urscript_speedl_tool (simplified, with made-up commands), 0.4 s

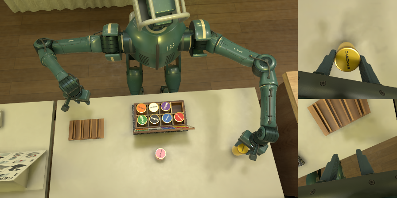R -332 1014 372, 0 100 0, -99 0 16, 40. L 452 1071 150, -11 99 -13, -76 0 66, 51. Base. Camera 1929, 0 93 36, 100 0 0

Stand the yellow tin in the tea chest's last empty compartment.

right: speedl(in_tool([0.000, 0.000, 0.000, 0.00, 0.00, 0.00]), a=5)
right: rq_move(163)
left: speedl(in_tool([-0.003, 0.220, -0.077, 0.00, 0.00, 0.00]), a=5)
left: rq_move(156)
set_base([0.000, 0.000, 0.000])
